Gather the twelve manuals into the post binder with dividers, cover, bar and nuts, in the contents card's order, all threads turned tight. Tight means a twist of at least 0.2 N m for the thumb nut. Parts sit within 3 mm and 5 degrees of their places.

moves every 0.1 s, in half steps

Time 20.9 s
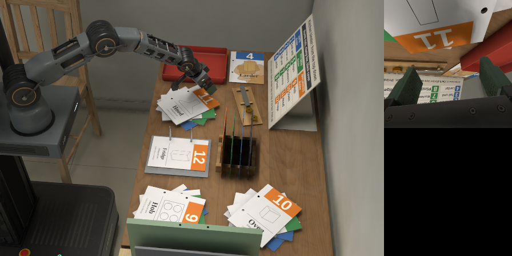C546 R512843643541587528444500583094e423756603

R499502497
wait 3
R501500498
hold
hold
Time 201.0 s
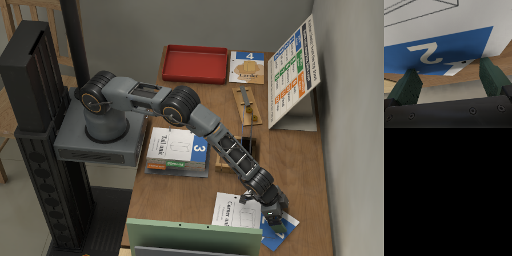C546 R572858495547588493515500599094e489764532

R440500519502488501500
R439502513
R436502511
R435502508
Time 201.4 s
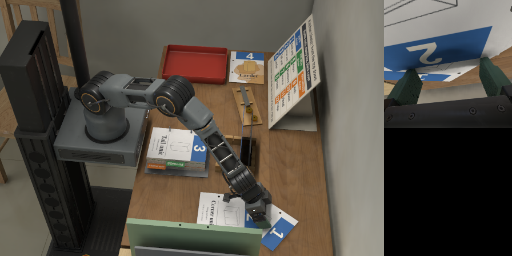C546 R559858499547588496510500600094e484754532

R435500508
R435500508
R435500508
R435502508
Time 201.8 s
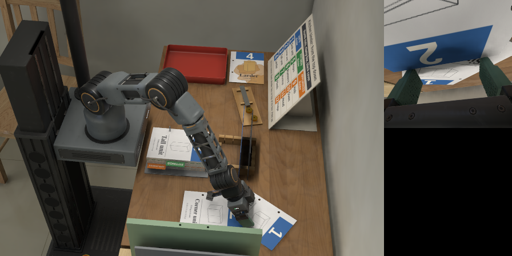C546 R545858500547588496510500599094e479746531

R438502508
R446502506
R457502508
R471504505
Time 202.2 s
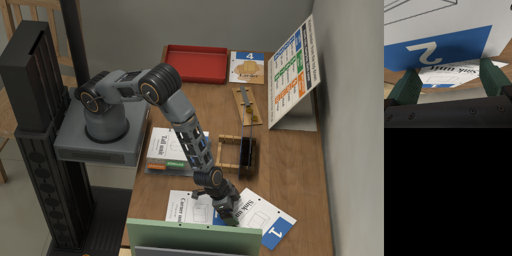C546 R533858502547588496510500600094e475742530

R476508504
R470506502
R457504503
R436502506
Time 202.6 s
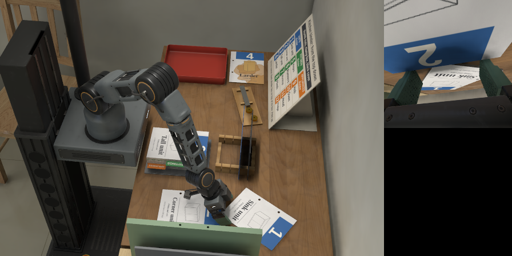C546 R526859502547588496510500600094e472740529

R419502507
R408500510
R408502510
R414502508
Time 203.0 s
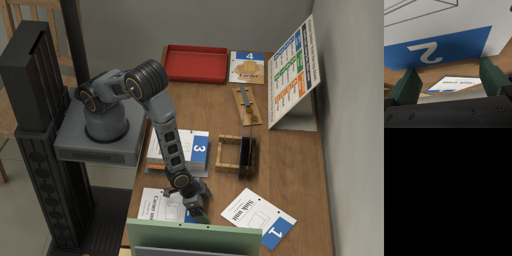C546 R508859504547588496510500600094e465735526

R422502507
R439500506
R465498503
R487490501
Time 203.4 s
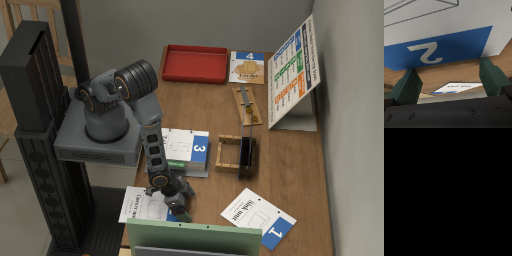C546 R495859505547588496510499600094e459733524

R498478499
R504460500
R504446500
R503452499
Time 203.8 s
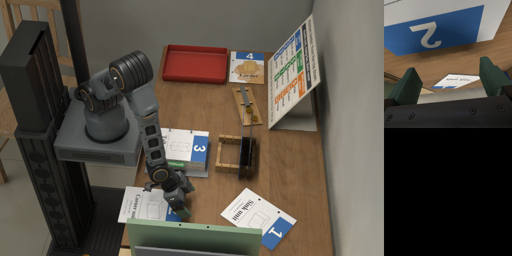C546 R495851505547588496510499600094e455727529

R502468501
R502484501
hold
R500500500498500499500
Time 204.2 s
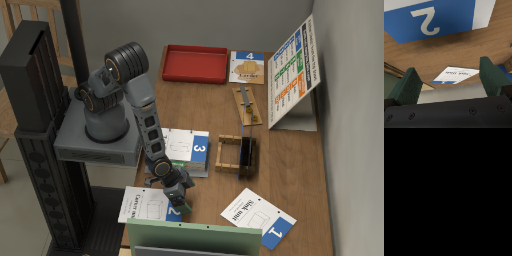C546 R495847506547588496510499600094e453724532

hold
hold
hold
B494500500
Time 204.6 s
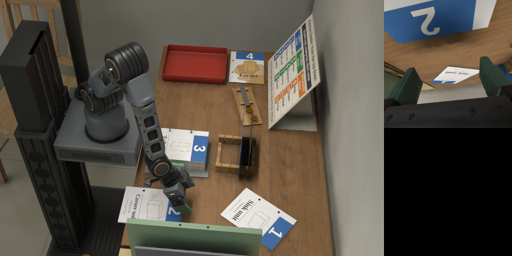C546 R495847506547588495510500600094e453724532

B482500500
B469500500
R496498500500500500500 B458500500
B449500500
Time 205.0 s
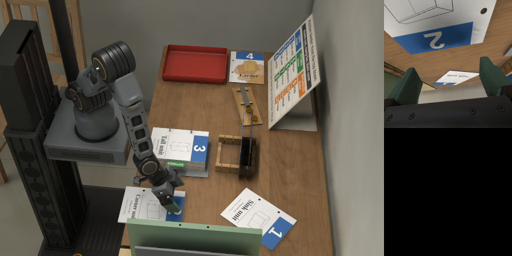C546 R484847507547588495510500600094e441724533

B441500500
B436500499
B435500499
B436500499
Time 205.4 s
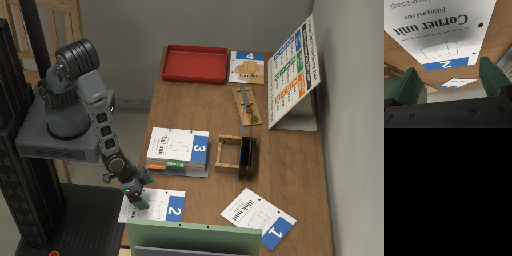C546 R457847510547588495510500600094e415724536

B439500500
B447500500
B455500500
B465500500
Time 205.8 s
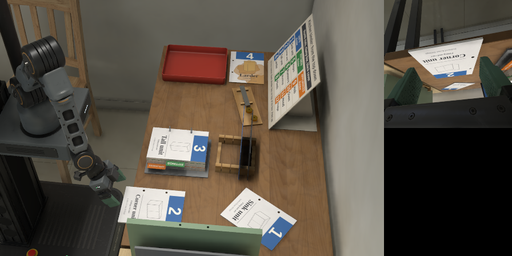C546 R434847512547588495510500600094e392724539

B477500500
hold
hold
hold
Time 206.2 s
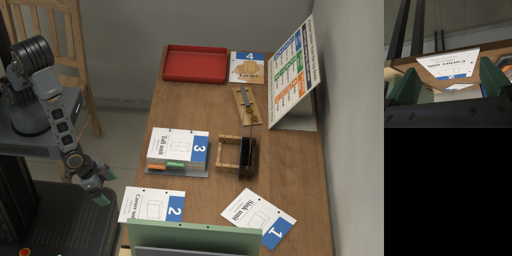C546 R429847513547588495510500600094e386724539

hold
hold
hold
hold
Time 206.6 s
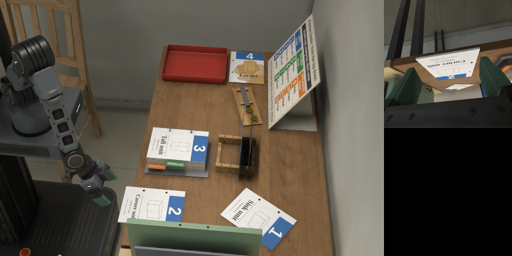C546 R429847513547588495510500600094e386724539

hold
R500500500497494505500
R499500497491488511493
R499502494484478518500
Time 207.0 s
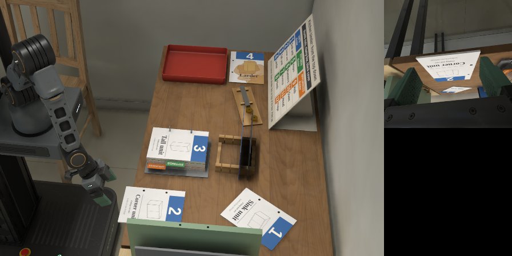C546 R429847512542590494504505600094e387723540

R497504493475468527486
R499502490464456534500
R499500487457452537492
R500500488463460528500
